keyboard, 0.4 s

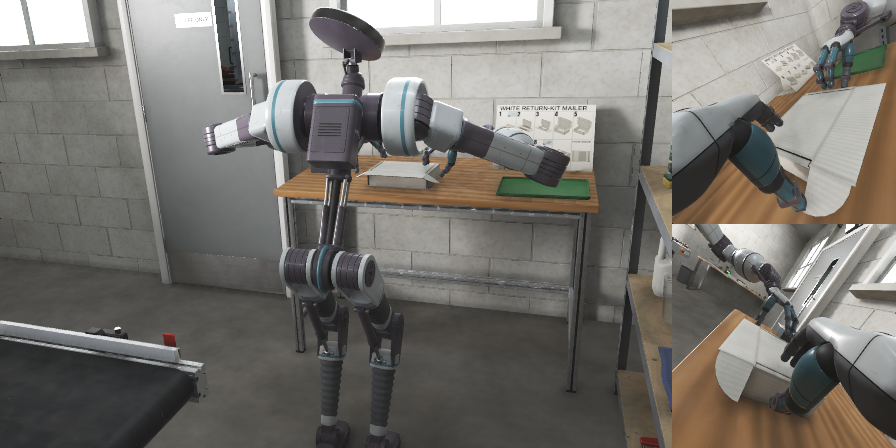R 374 614 2441, -44 86 28, -72 -52 47, 62, tips 21 17 154, 29 99 154, 6 99 154. L 114 603 2547, 36 93 4, -85 34 -41, 119, tips 21 14 152, 30 -129 153, 6 -130 154. Base. Camera 1519, -2 33 95, 100 5 0

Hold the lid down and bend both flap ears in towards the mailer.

R> a2 r8 s12 i1 q1 l1 x1 L> d3 f27 s3 q6 x1
